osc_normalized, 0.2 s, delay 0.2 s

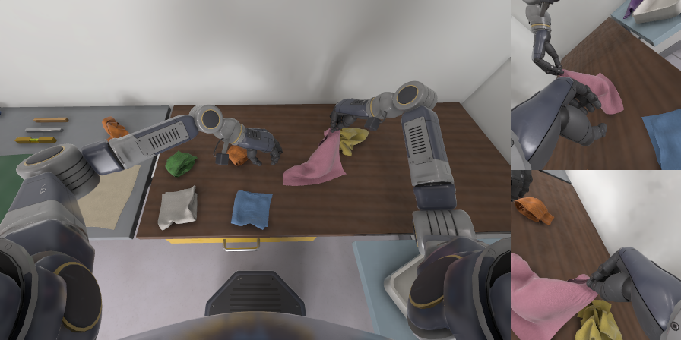R 593 -268 957, 8 8 -99, 73 68 12, 0, tips 14 50 122, 22 50 125, 3 52 127, -13 47 122, -27 49 109. L 477 -34 932, 2 -20 -98, -8 98 -20, 28, tips 14 -26 124, 21 -68 125, 4 -69 125, -12 -69 122, -28 -71 109. Base. Head 0 57. Camera 104 -1 1470, 54 0 -84, 0 -100 0

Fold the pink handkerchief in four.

[0.055, 0.029, -0.054, -0.020, 0.030, -0.023, 1.00, 0.000, 0.000, 0.000, 0.000, 0.000, 0.000, 0.000, 0.000, 0.000, 0.000, 0.000, 0.000, 0.000, 0.000, 0.000, 0.000, 0.000, 0.000, 0.000, 0.000, 0.000, 0.41, 0.000, 0.000, 0.000, 0.000, 0.000, 0.000, 0.000, 0.000, 0.000, 0.000, 0.000, 0.000, 0.000, 0.000, 0.000, 0.000, 0.000, 0.000, 0.000, 0.000]
